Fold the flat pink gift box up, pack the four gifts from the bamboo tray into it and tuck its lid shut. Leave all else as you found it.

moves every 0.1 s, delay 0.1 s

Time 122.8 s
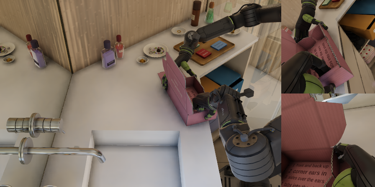C543 R547703492524556421404502472096t511480618i522619616m505618621r487608621l472606601e628659560 L566704448499600503531504405005t516462622i523442624m506442623r490458558l479459553e564634351

R501500497t501500500i500499500m500499500r500501500l500501500 L501498498507500502500t500491497i500502500m500501500r500499498l500499498
Rt501498499i500501499m500501499r500502499l500502499 Lt500494498i500501500m500501500r500499498
R500499498t502496497i500503497m500503497r500504497l500504498 Lt500495499i500501500m500501500
Rt504495497i500504497m500504497 L500499500501500500500t500496499i500501500m500499500
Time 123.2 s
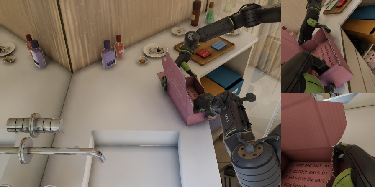C543 R547704492524556421404502472096t512477617i522621614m505620619r487611619l472609599e628659559 L566704448497599510530510405006t516462623i523441625m506441624r490457556l478458551e567636348

Rt499497497i500504497m500503497r501504497 Lm500501500
Ri500501499r501501500
Rm500499500 Lr500501501
Rt499498499i500499501m500499501r500499501 Ll500500501
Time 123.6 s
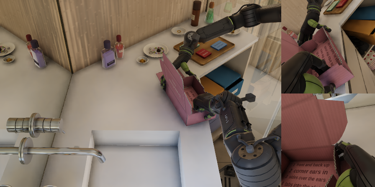C543 R547704492524556421404503472096t512476615i522624611m505623616r488614617l473609599e628659559 L566704448497599510530511405007t516462623i524440625m506440625r490457556l478458551e567636347

Rt500497498i500499501 Lt499497499
Rt501497499 Lr500500501l501501501
Rm500499501
Rt501497499i500498501
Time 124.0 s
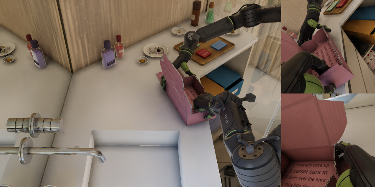C543 R547704492524556421404502472096t512474614i522624612m505623617r488614618l473609599e628659559 L566704448497599510530511405007t515462623i524440625m506440625r490458558l479459552e567636347

Lr500500501l500500501
hold
hold
Rt501501501
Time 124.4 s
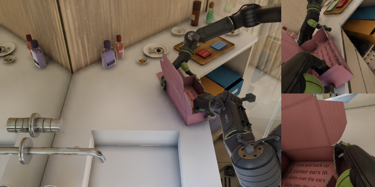C543 R547704492524556421404502472096t513473614i522623612m505622617r488614618l473609599e628659559 L566704448497599510530511405007t515462623i524440625m506440625r490458559l478459553e567636347

R501499500
Rt500501501
Rt499501501
hold
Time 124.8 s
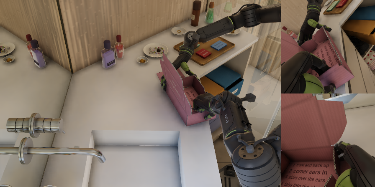C543 R547704492524556421404502472096t513474615i522623612m505622617r488614618l473610599e628659559 L566704448497599510530511405007t515462623i524440625m506440625r490458559l478459553e567636347

hold
Rt500501500 L501500499t500494498i500503499
Rt500501500 L501503499m500502499r500500499l500500499
L501506499501500501500r500500498
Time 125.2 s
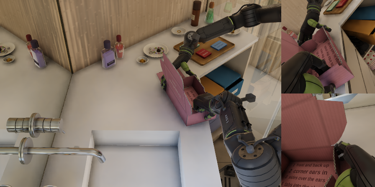C543 R547704492524556421404502472096t512475615i522623612m505622617r488614618l473610599e628659559 L566704448497599510530511405006t515462623i524441625m506441625r490458558l478459553e567637347

L501508499l500499498
L501510498t500494499i499501500r500500498
L502512498500499499500
L502514498i499503499
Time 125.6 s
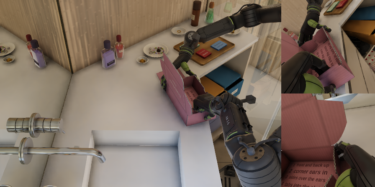C543 R547703492524556421404502472096t512475615i522623612m505622617r488614618l473610599e628659559 L565705449495599512530513405007t515464624i523442625m506442624r490456556l478458551e568638347

R501500499 L502514497m500501500
Rm499499500 L502514496
L502515496
Ri500499501
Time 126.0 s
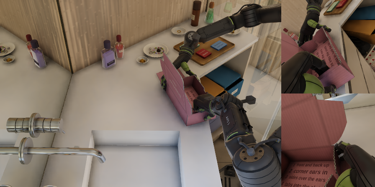C543 R547704492524556421404502472096t512475615i522623612m505622617r488614618l473610599e628659559 L565705449494599512529513405007t516465624i523443624m506443624r490456555l478458551e568639347

L502516496
Rt500499499
hold
hold
